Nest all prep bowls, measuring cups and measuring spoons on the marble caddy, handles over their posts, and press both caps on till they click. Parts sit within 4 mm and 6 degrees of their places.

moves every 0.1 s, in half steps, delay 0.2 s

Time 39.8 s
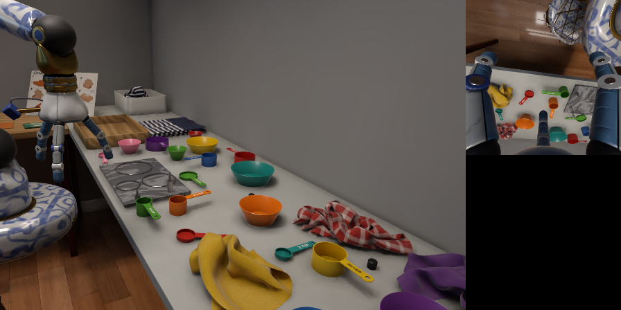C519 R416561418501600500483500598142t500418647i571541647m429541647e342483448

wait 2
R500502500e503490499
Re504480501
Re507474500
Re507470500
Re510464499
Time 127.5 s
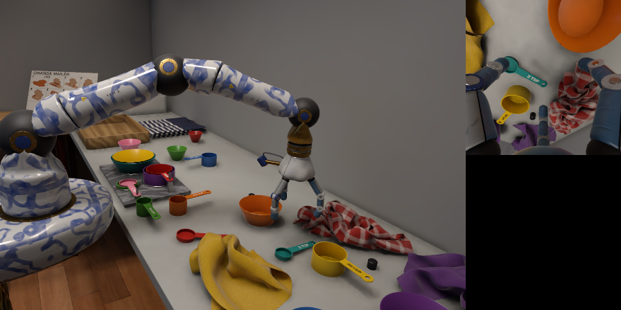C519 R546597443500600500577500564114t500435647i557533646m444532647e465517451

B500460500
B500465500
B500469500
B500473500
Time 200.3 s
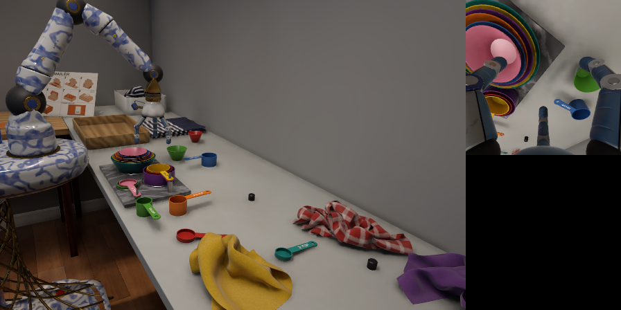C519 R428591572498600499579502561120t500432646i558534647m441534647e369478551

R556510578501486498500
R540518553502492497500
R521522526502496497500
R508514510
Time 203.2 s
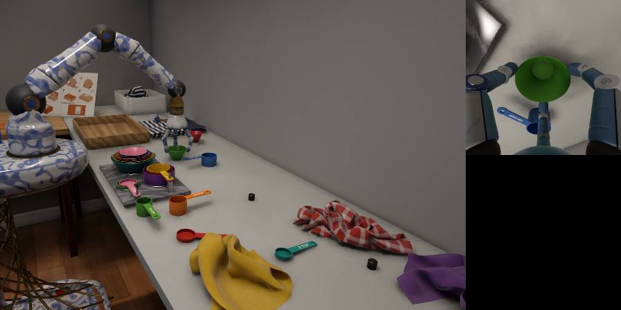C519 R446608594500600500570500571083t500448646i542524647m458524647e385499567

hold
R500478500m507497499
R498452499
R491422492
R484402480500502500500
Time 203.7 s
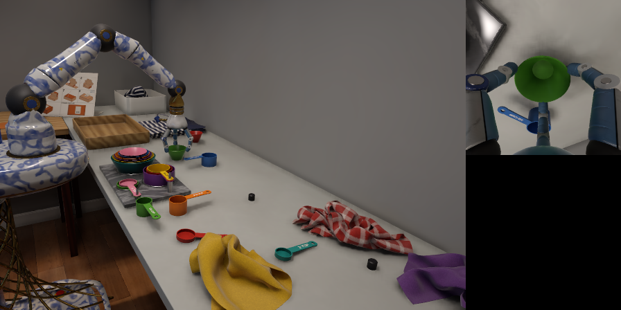C519 R446606594500600500570500571083t500448647i542524647m458524646e384498566

R470402461500506500500
R455414441499510502500
R438440423499512502500
R429466412499514502500
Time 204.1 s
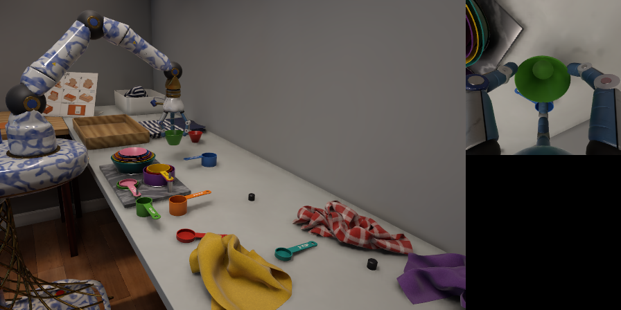C519 R442587589501600501572499570083t500448647i542524647m459524646e376486559

R425484407498516503500
R424496404498516503500
R426500408498514503500
R434498418496514502500
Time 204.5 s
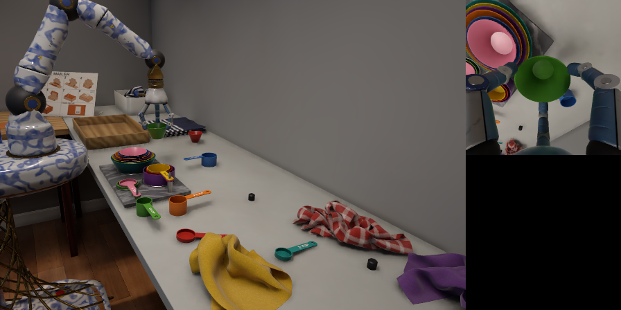C519 R427578571501600501579499562083t500448647i542524647m459524646e363473545

R450500438497510501500
R467500459499506502500
R484500480498504503500
hold
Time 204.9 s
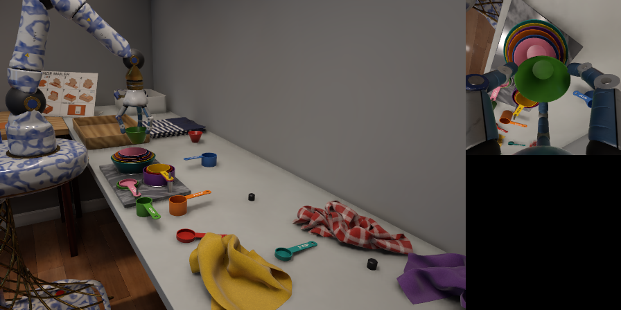C519 R413578554500600501584499554083t500448647i542524647m459524646e352467532

hold
hold
R497514501
R496530502
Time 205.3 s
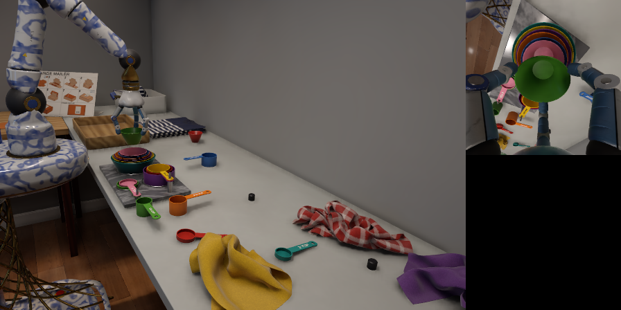C519 R411578551499600500585501553083t500448647i542524647m459524646e351467530

R497540501
R498544499
R500546500502500501500
R500544500
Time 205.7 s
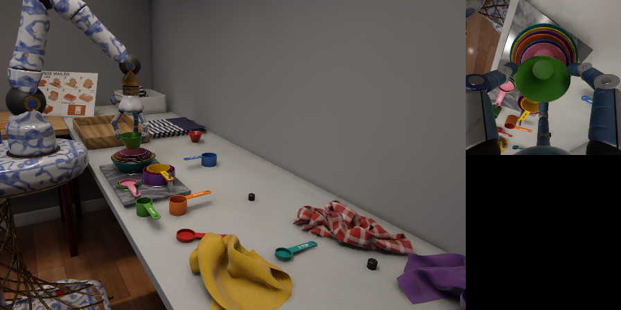C519 R411583552499600500585501553083t500448647i542524647m459524646e353468533

R500538500e521512526
R500528500
R500514500
hold
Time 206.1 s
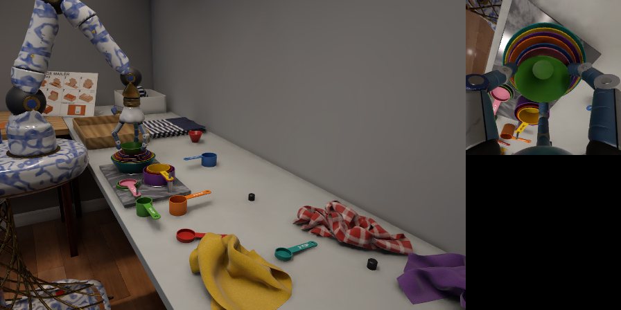C519 R411594552498600500585502553083t500448647i542524647m459524646e359471539

hold
hold
Rt500497500i504502500m496502500
Rt500496500
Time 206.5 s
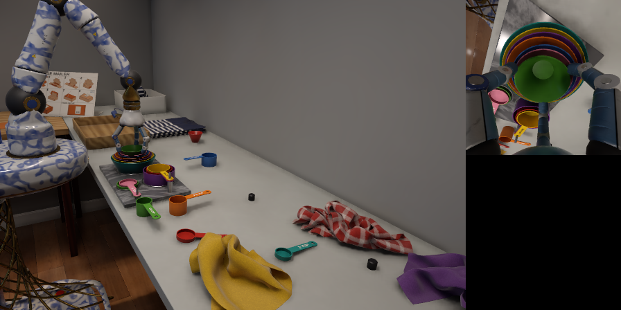C519 R411596552498600500585501553083t500448647i542524647m459524646e360471541

Rt500494500i504502500m496502500
Rt500498500i504502500m496502500
Rt500501500i504503500m496502500
Rt500504500m497502500
Ri503502500
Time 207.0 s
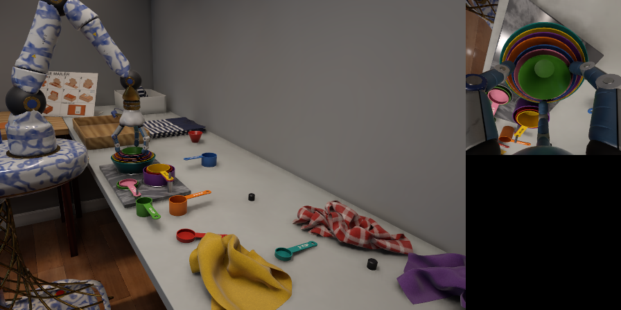C519 R411596552498600500585501553093t500444647i547526647m454526646e360471541

hold
hold
R503482507500498500500t500505500i495497500m505497500
R507466522501492498500t500510500i490494500m510494500
R518470553503482495500t500511500i490494500m511494500
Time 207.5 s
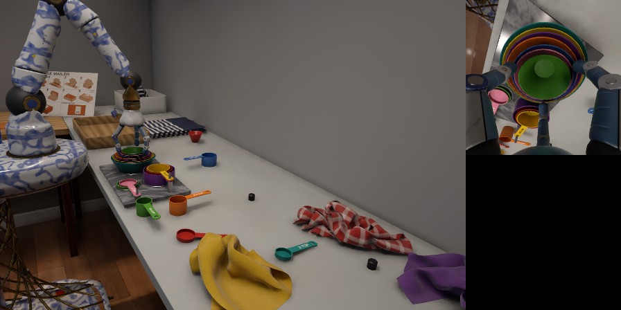C519 R411596552498600500585501553095t500447647i550529647m452528646e360471540

R531480583505470496500t500511500i490494500m511494500
R538490602506464494500t500512500i490494500m510494500
R538498609507462493500t500511500i489494500m510494500
R539500612507460490500t500505500i489494500m509495500
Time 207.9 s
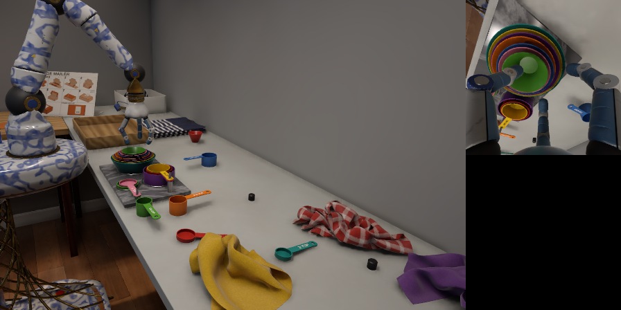C519 R415589563500600502577498564072t500458647i540523647m462522646e359471542

R541502611507460490500t500504500i495498500m504498500
R540502613507460490500i495498500m503498500
R539500612507462490500t500505499i497498499m503498499
R540500610508462488500t500501500i498499500m501499500
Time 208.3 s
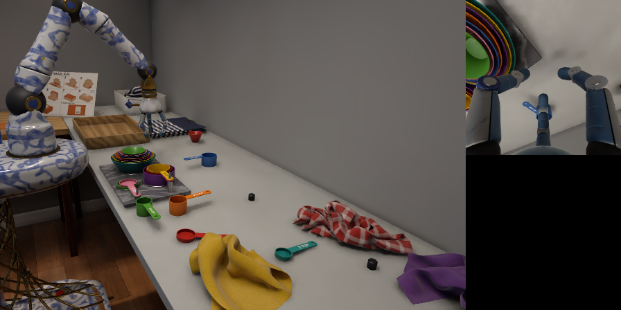C519 R424589587505600506554492584049t500468647i529517647m472516646e365477552

R541502611506460487500i499499500
R541502611504460486500
R541502611504460486500t500499500e526554551
R542502610504462486500
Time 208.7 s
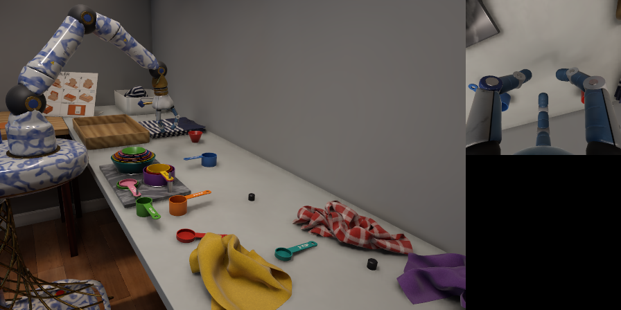C519 R432589609509599511530486594044t500471646i526515646m474515646e372486562

R541504609504462486500
R539510605504464486500
R535518593503468488500
R524526561501478491500
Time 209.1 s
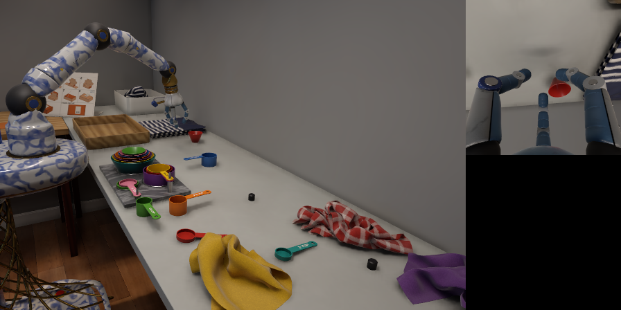C519 R442589637515597517495484599045t500470647i526515647m473515646e378500574

R513530530502488494500
R505518511
hold
hold
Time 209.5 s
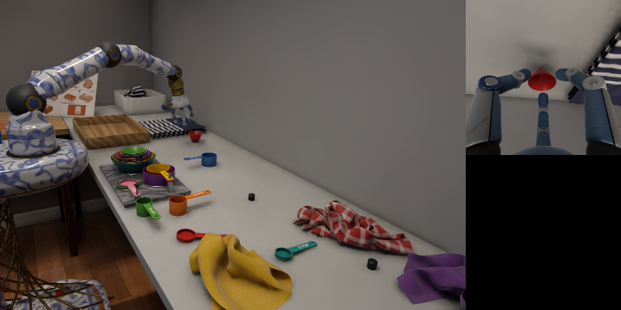C519 R447594652517597520477485596045t500470647i526515647m473515646e383514581

R509508501499492497500t500503500i498499500m502499500
R518520502499482494500t500505500i496497500m504498500
R524528504497474493500t500505500
R527532506494472494500t500505500i496497500m504498500
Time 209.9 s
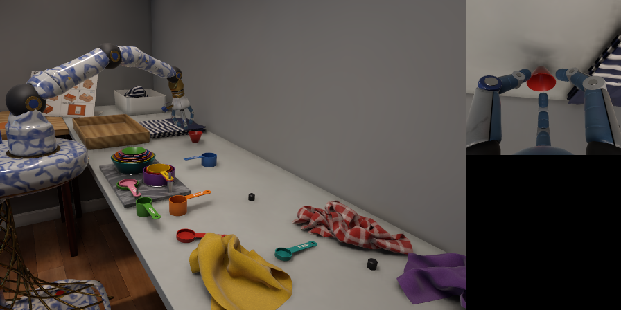C519 R448596652518596520474484595044t500470647i526515647m474515646e384516581

R522538507496480495500t500505500i495498500m504498500
R513542509499490497500t500505500i495498500m504498500
R508536506t500505500i495498500m504498500
R507530504t500505500i496497500m504498500
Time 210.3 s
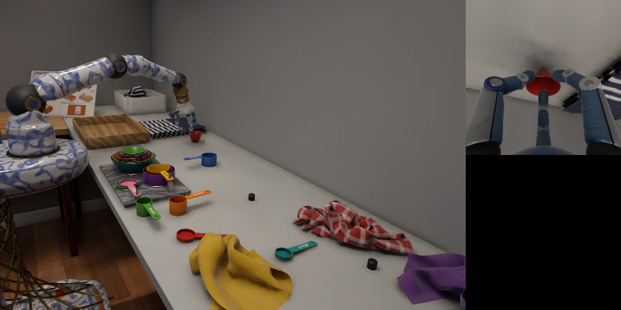C519 R453603653518596521457489590033t500477647i521512647m478513646e388525582

R502516504t500505500i496497500m504498500
Rt500505500i496497500m504498500
Rt500505500i495497500m504498500
R501500498t500505500i495498500m504497500
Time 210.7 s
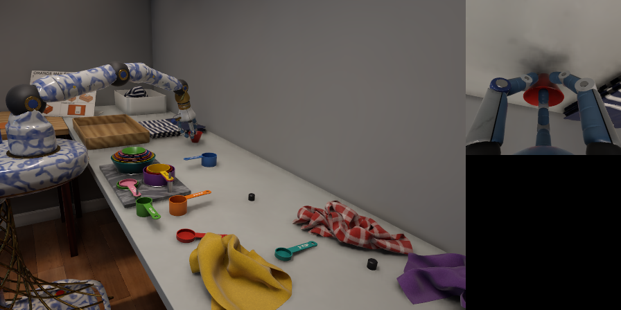C519 R454609655518596521456489589021t500483647i516509647m483510646e390531583

Rt500505500i495497500m504497500
R499500497t500505500i495497500m504497500
R492498487496500502500t500505500i495497500m504498500
R482496476492500504500t500505500i495497500m504498500
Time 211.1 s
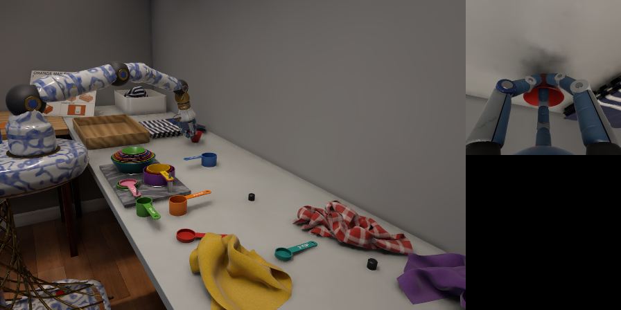C519 R454610655518596521456489589010t500489647i511506647m487508647e390531583

R474496463492500504500t500501499i498499499m501499499
R467498452494500506500t500503498i495497497m504497497
R465498448
R465498448t500505498i494497497m506497498
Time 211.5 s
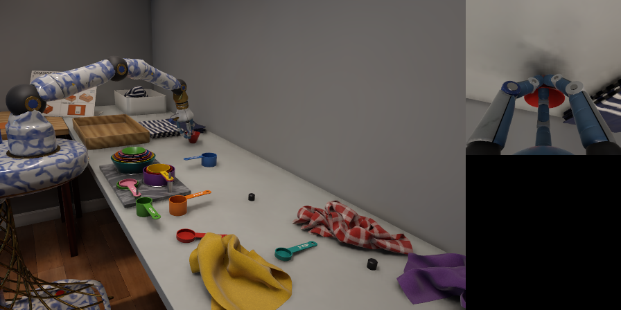C519 R451609650516597517456491589003t500492647i508504648m489506647e388524582

R467500449497500501500
R469500453m505497498
R474498463i495497497
R481498475
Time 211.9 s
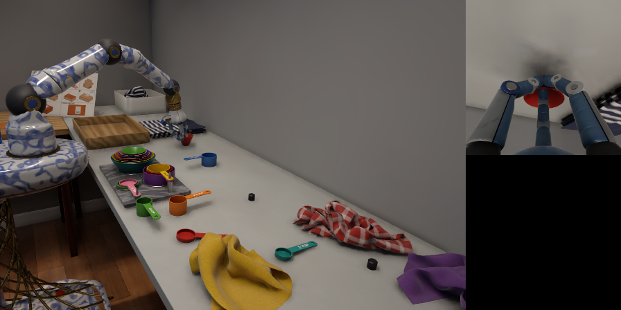C519 R443609638515598516456492589002t500493647i507504647m490506647e385509577

R490500486
hold
hold
hold
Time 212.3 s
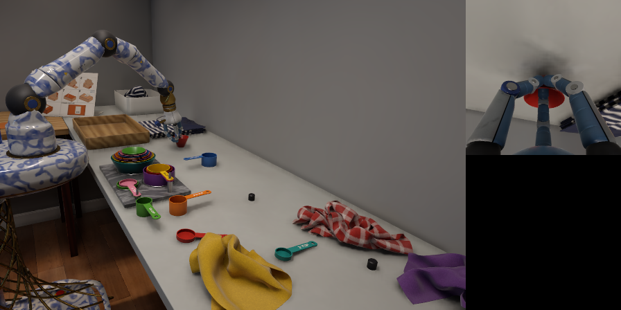C519 R439609632515598516456492589002t500493647i507504647m490506647e383504574

Rt500502499i497499499m502498499
Rt500501500i499500500m501500500
Rt500499500i501500500m499501500
Rt500498500i501501500m499501500
Rt500497499i502501499m498501499
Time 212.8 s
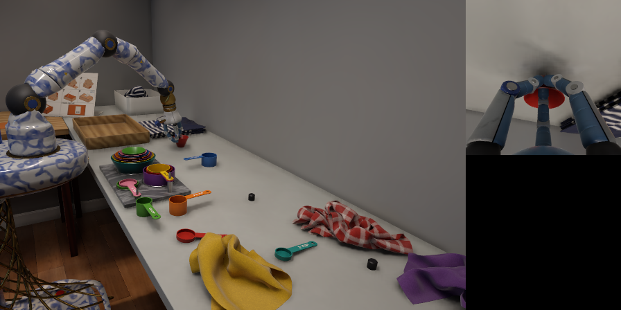C519 R439609632515598515456493589003t500492647i507504647m489506647e383504574

Rt500497500i503502500m497501500
Rt500492500i507504500m494504500
Ri506504500m495502500
Rm498501500
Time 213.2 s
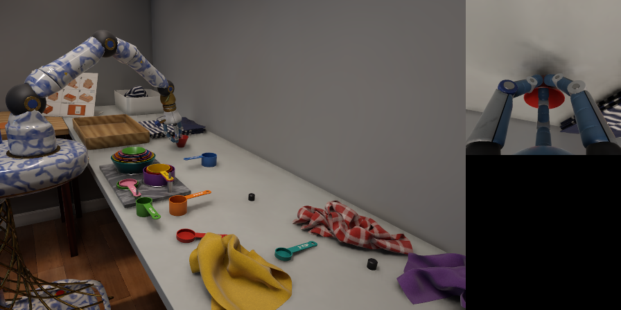C519 R439609632515598515456493589007t500490647i509505647m488507647e383504574

Rm501499500
hold
hold
R500480500t500495500i505502500m496503500
R500458500t500489500i509505500m491506500
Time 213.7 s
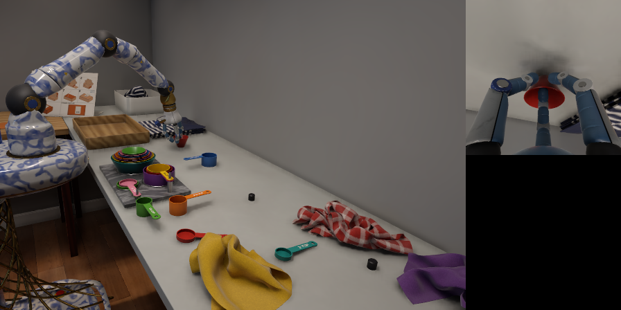C519 R439609632515598515456493589019t500483647i515509647m485509647e383504574

R500442500t500484500i514508500m486508500e484476492
R502438501499502502500t500482500i516509500m484509500e483478493
R504452505497510505500t500482500i517510500m483509500
R508472510496518509500t500482500i517510500m483510500
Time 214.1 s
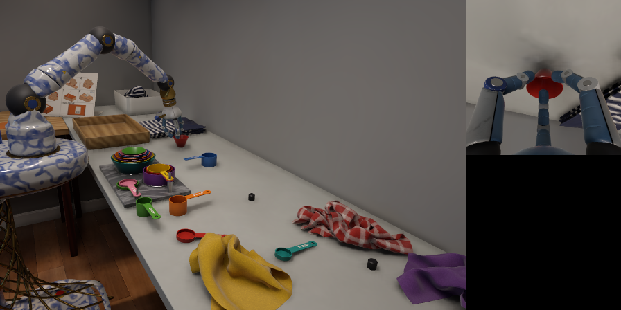C519 R439602632515598516456492589036t500473647i522513647m478513647e381500572

R512488518494530513500t500482500i517510500m483510500
R516498523492540516500t500482500i517510500m483510500
R515502524489544517500
R514502522488542514500
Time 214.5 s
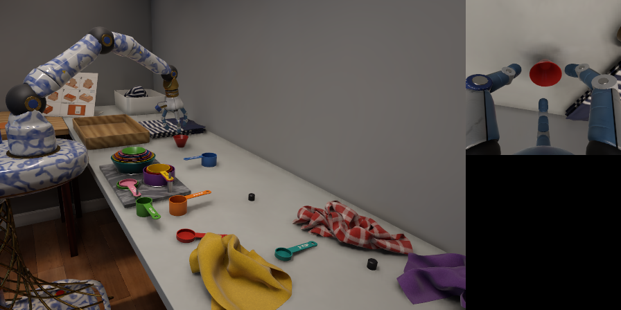C519 R441594634510599511470493595081t500451647i542524647m458524647e381502574

R511500517492532509500
R508500510496520507500
R505500503498510503500
hold
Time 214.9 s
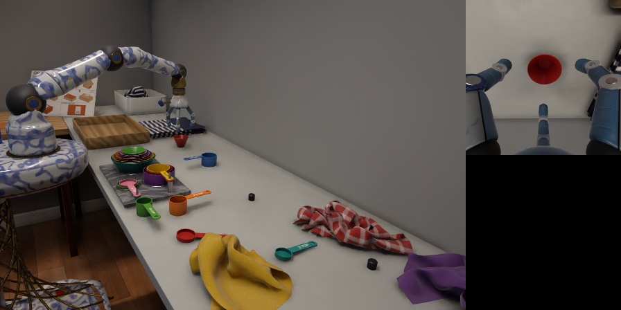C519 R443594639502600501500499600107t500439647i553531647m447531647e386518581

hold
hold
R501516503500500500500t500507500i497498500m503498500
R501532503
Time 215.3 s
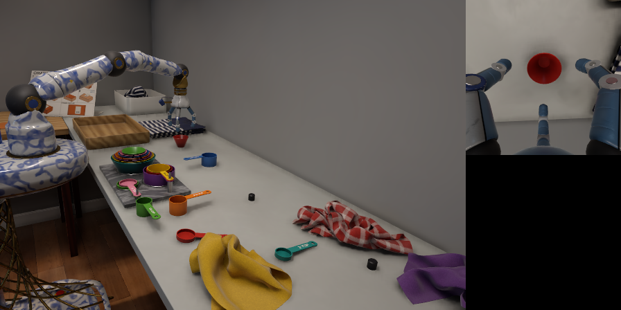C519 R444594639500600500504500600107t500439647i554531647m447531647e387522582

R502544504m503498500
R501550503t500501500i497498500m503498500
R501542503i497498500m504498500
R499530502i496498500
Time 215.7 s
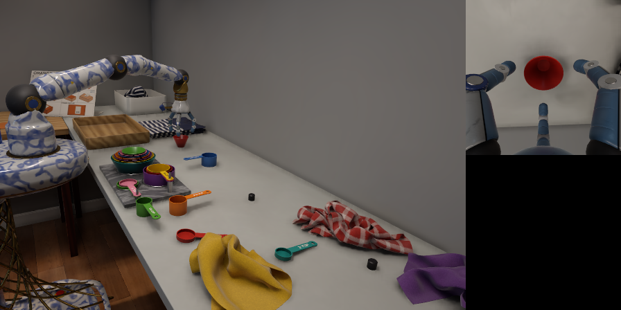C519 R444602640500600500504500600099t500445647i551529647m449529647e388525583

R500514500t500501500i496498500m504498500
R500504500t500503500i496498500m504498500
Ri496498500m504498500
Ri496498500m504498500
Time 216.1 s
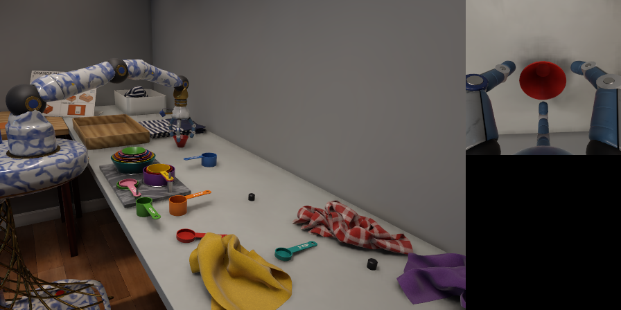C519 R444607640500600500504500600093t500445647i547527647m453527647e388528583

Rt500502500i496498500m504498500
Rt500503500i496498500m504497500
Rt500504500i496498500m504497500
Rt500504500i496497500m504497500
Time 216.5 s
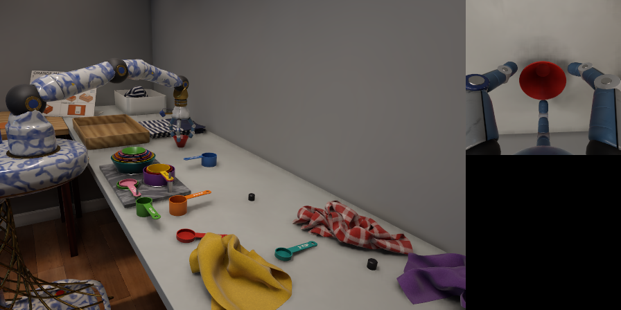C519 R444607640500600500504500600084t500448647i543525647m458525647e388528583

Rt500505500i496497500m504498500
Rt500505500i496497500m505498500
Rt500505500i495498500m505497500
Rt500506500i499500500m501500500
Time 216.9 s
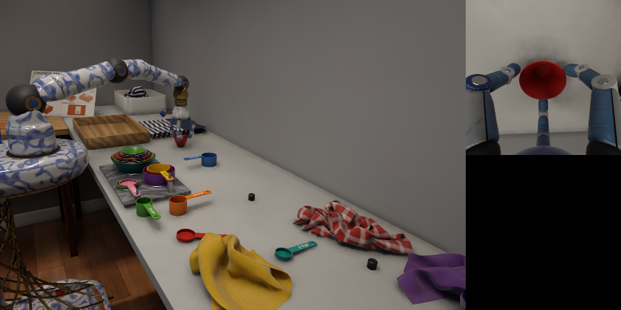C519 R444607640500600500504500600074t500453647i538522647m462522647e388528583

Rt500503499i496498499m504498499
Rt500505499i492495498m508496498
Rm508495498
hold
Ri493496499
Rt500505499m506496499
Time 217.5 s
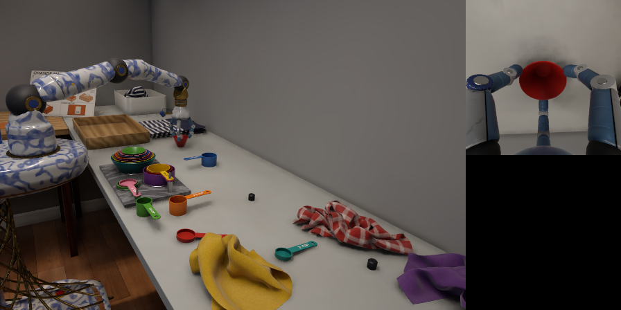C519 R444607640500600500504500600070t500456647i537521647m464521647e388528583

hold
R498496499
R499480497
R498456496
R493428486500502500500
R487410470500504500500
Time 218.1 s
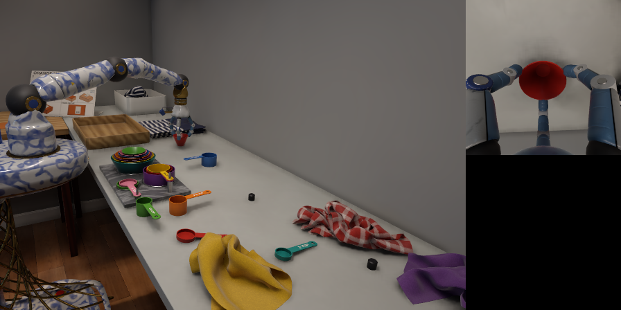C519 R444604640500600500504500600070t500456647i537521647m464521646e388527583

R479408445500508500500
R473420425499510502500
R467438409499514502500
R462456398497516501500
